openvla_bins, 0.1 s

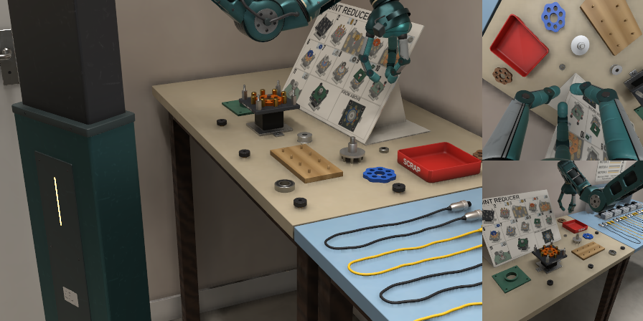R 319 -187 1620, 4 92 38, -60 -29 75, 24, tips 0 -14 153, 20 11 152, -21 12 152. Base. Camera 1477, -3 -93 -38

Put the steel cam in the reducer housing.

128 128 128 128 128 128 41 128 128 128 128 128 128 128 128 128 128 128 128
